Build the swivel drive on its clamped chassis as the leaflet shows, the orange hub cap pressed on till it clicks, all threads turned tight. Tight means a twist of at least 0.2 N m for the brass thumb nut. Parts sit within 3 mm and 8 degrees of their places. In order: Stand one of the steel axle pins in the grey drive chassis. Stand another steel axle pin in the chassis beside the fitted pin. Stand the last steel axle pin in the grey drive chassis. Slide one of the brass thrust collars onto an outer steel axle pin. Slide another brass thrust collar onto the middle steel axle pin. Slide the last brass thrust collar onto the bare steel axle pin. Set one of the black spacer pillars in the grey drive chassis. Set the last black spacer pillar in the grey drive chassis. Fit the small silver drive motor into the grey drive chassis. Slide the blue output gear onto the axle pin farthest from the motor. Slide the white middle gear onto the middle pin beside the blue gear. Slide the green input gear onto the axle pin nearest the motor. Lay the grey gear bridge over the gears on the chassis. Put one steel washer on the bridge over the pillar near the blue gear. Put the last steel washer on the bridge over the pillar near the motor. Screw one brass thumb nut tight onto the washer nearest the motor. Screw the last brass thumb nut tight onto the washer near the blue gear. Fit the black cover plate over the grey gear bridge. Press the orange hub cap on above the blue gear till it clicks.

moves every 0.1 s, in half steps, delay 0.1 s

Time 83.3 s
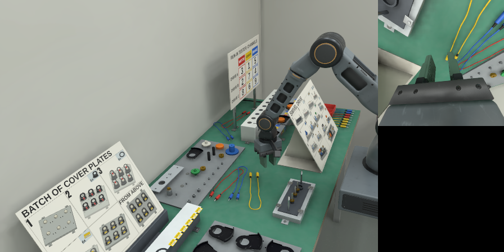C526 R559699550501600500407501464030e603582523

R430510576501480502500
R430510576501478502500
R430508576500478500500
R432508572500478500500
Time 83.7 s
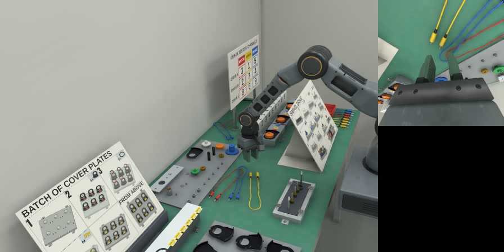C526 R544701566501600500413501450030e596595531

R435508569501476502500
R440508563501476502500
R448508554501478502500
R459512542501482502500
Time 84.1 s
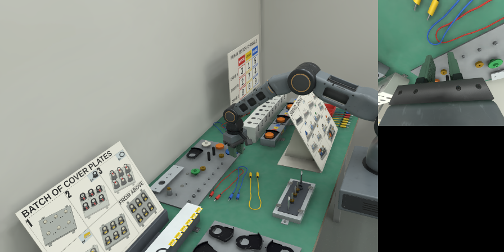C526 R532702580501600500423501436030e591611537

R470516533501484502500
R482520519501490502500
R492520509500494500500
R498512501500498500500
